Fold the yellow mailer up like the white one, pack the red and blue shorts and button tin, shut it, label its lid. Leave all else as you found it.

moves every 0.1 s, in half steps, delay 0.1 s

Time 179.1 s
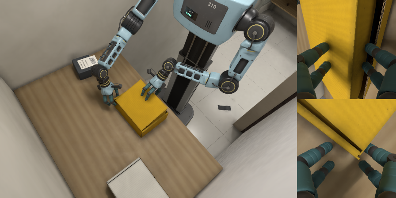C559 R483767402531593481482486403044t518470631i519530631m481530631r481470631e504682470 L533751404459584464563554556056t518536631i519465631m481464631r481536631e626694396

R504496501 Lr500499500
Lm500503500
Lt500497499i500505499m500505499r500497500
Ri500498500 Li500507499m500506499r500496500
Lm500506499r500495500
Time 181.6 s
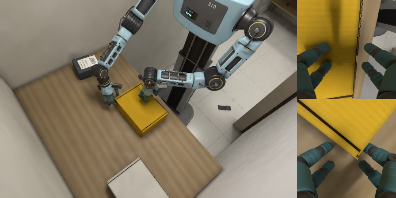C559 R483767402531593481482486403044t518470631i519530631m481530631r481470631e504682471 L535755406511599509575486564056t518536631i519463631m481465631r481536631e605689396

R464428513 L502424499m500499500
R467430514 L502424499i500502500
R480458510 Li500503500
hold
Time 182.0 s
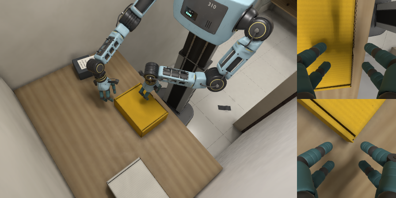C559 R478757404531593481482486403044t518470631i519530631m481530631r481470631e501682476 L535744406510599509575486565058t518536631i519462631m481464631r481536631e606689394

Li500502500
hold
Li500501500
hold
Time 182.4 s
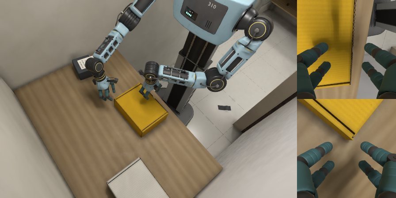C559 R478757404531593481482486403044t518470631i519530631m481530631r481470631e501681475 L535744406511599509575486565056t518536631i519463631m481464631r481536631e606689394

R504498505498502501500t500505500i500495500m500495500r500505500 L502498499t500494500i500506500m500506500r500494500
R496496522489510505500 L500498485499500502500t500488500i500512500m500512500r500488500
R490494543479520508500 L497498470495500506500t500488500i500512500m500512500r500488500
R485492563472528512500i500497499m500496499r500503499 L494498460494500508500t500488500i500512500m500512500r500488500
R485492571471532515500t500506499i500490498m500490498r500510498 L494498458494500508500t500488500i500512500m500512500r500488500
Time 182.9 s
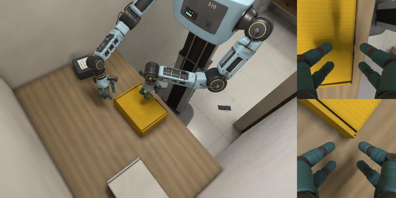C559 R477756408527592473476479405035t518475631i519526631m481525631r481474631e502685488 L535744403509599508575488565036t518525631i519473631m481474631r481526631e606688393

R485492575472534517500t500502499i500497499m500497499r500503499 L493498456494500508500t500494500i500507500m500506500r500494500
R485494575473536516500t500499500i500500501m500501501r500499501 L495500454494500508500t500495499i500508498m500508498r500492498
R483494578478538517500m500504501r500496501 L494500452494500508500t500497500i500505500m500505500r500496500
R484496582481538520500t500498501 L494498452494500508500t500495499i500507498m500507498r500493498
